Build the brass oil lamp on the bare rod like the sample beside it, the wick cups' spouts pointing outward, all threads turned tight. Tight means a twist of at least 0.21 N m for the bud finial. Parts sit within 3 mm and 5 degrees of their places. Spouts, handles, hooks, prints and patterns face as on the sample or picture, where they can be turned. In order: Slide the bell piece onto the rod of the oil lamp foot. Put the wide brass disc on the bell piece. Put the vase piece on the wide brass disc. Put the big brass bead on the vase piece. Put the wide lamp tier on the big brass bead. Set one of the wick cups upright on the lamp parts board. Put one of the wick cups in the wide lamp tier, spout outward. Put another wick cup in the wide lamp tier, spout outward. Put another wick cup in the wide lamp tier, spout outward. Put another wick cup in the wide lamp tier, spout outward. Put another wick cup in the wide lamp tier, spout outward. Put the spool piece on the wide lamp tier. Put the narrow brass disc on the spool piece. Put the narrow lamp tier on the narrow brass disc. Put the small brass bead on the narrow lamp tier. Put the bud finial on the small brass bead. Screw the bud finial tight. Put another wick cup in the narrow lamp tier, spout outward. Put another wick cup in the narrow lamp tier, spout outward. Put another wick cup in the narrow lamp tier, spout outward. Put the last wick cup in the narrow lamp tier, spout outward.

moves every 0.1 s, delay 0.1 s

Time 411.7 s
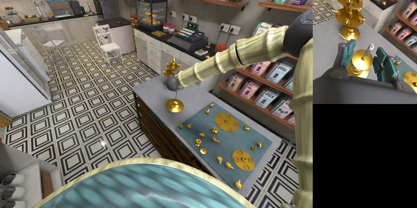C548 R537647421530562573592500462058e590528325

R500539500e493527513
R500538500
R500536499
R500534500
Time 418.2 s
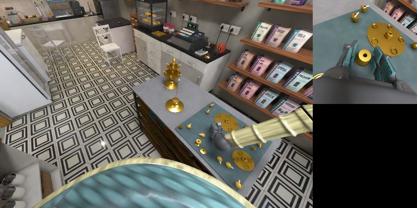C548 R601688356530561573592500461043e646550295

R500492500500500500490
R498483502500500499490e497484498
R491473508e490475502
R483466515500500500500e486470504
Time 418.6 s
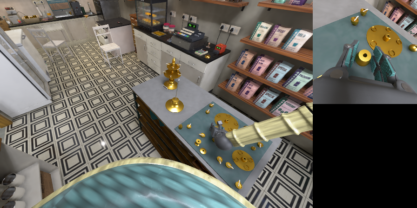C548 R599679358531561573592500462043e644544295

R476463522e481468507
R473463526e477470510
R472465528e474472512
R471467530e473473512
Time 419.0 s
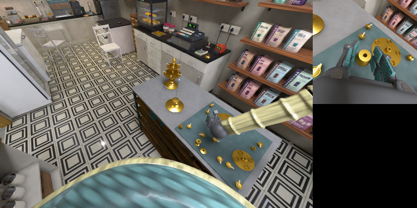C548 R589666368531562573592500461043e634531299

R470468530e472475512
R470468529e472475510
R470468529e472476509
R470467529e472477508
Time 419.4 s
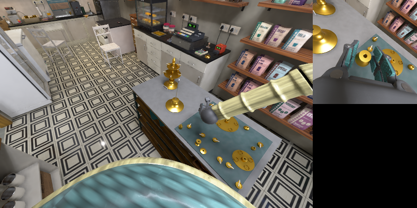C548 R577653381531562573592500461043e622520303

R470467529e472477507
R470468529500499500500e472479506
R470467530e471480505
R470467529e472481504
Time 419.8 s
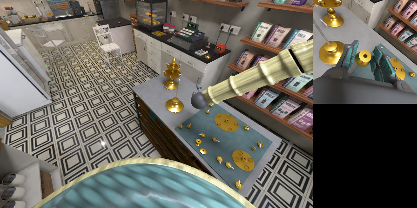C548 R564639393530562573592499462043e610511306

R471467529e472483504
R471468529e472484504
R471468529e472485504
R470468529e472487504
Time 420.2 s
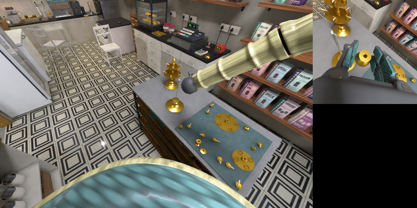C548 R551626406530562572592499462043e597504308

R470469529
R472472528
R475479524
R481488518
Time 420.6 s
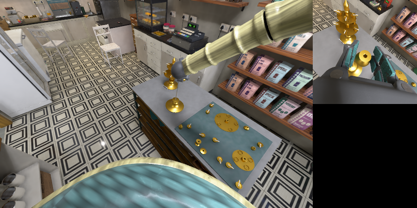C548 R540615418530562572592499462043e587501310

R489500510
R496507504
R500507500
hold
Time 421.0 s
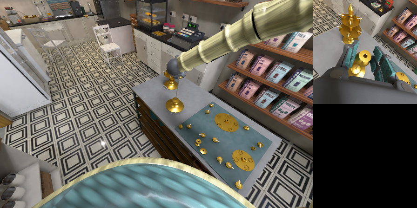C548 R537616421530562573592500462043e584503313

hold
hold
R499499499
hold
hold
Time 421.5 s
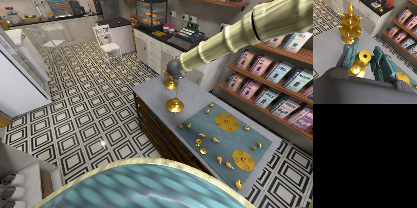C548 R537616421530562573593500462043e584503313

R499499499
hold
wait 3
R501500500
R501502500
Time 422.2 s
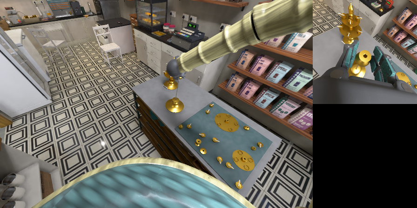C548 R537616421530562573593500462043e584503313

R500504500
R500504500
R500504500
R500504499
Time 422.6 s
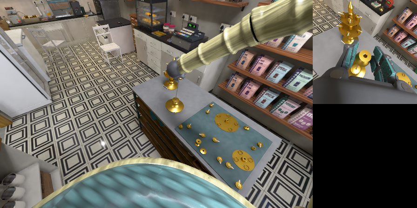C548 R537618421530562573593500462043e584504314

hold
hold
hold
R499505499
R499512500
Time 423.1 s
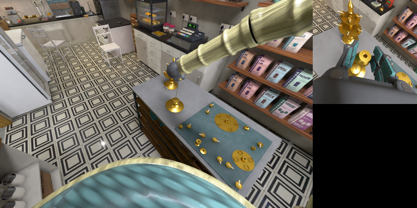C548 R537619421530562573593500462043e584505315

R499518500e495510508
R500522500e495512509
R500529499
R500536500
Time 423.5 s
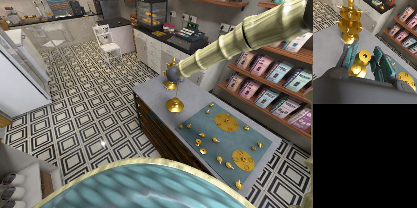C548 R537630421530562573593500462043e583511319

R500540500
R500541500
R500541499e496529515
R500540499e495530515
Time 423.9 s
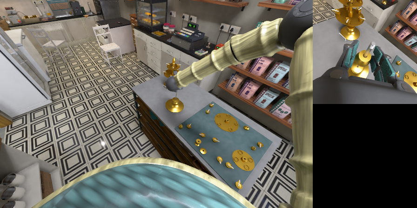C548 R537648421530562573592500462043e582524326

R500539500e496530514
R500538500e496530513
R500532499
R500523499
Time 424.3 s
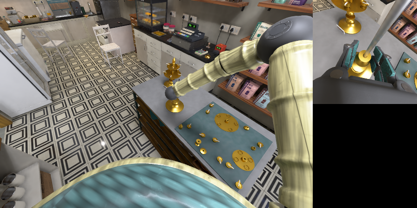C548 R537664421530562573593500462043e581536331

R500515499
R500510499
R500505499
hold
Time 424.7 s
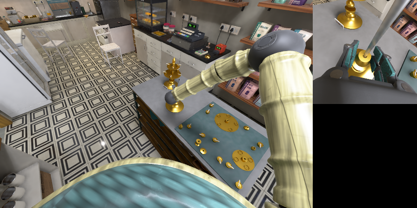C548 R537669421530562573593500462043e581541332

hold
hold
R500499500500500500516
hold
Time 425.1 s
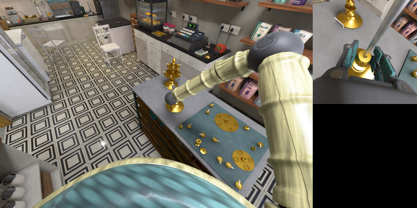C548 R537669421530562573593500462049e581541332

hold
hold
R498498496
R495494489
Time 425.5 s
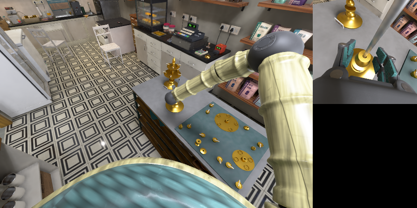C548 R537669421530562573593500462059e581540332

R493488480
R491482470e499478493
R495481467e501476491
R502485471
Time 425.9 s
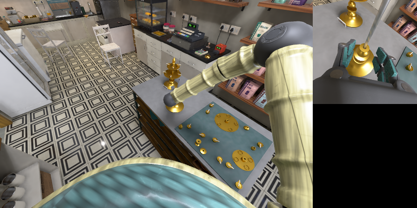C548 R534662408530561573593500462059e582532330

R516493478500501500491
R530500483
R541504485e530495488
R548505484e533495486
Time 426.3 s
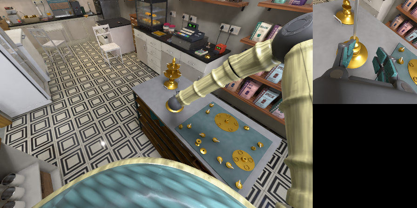C548 R548662400530561573592500462059e591529325

R550505483e537496483
R551505482e539498481
R551505482e538498480
R551505482e538499479
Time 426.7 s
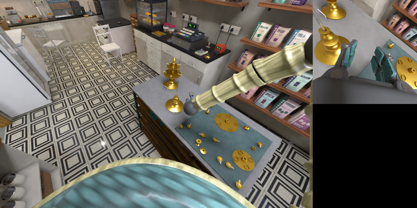C548 R567663394530561573592500462050e608528317

R550505482e537500477
R550505483e537500475
R551505483e536501474
R551505483e535501473
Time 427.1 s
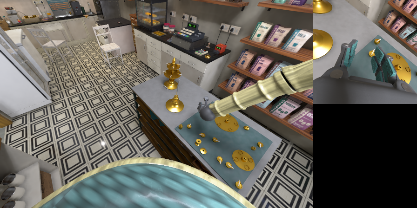C548 R589666386530561573592500462050e624528306

R550505482e535502471
R551504482e534502469
R551504482e532502468
R550505483e531503468
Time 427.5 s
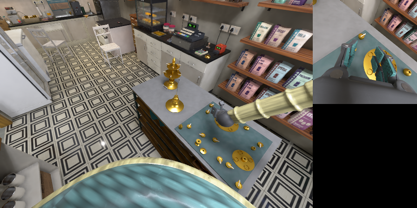C548 R614668378530561573592500462050e639529293

R550505483e530504467
R551505483e529504465
R550505482e527506465
R550504482e526504463
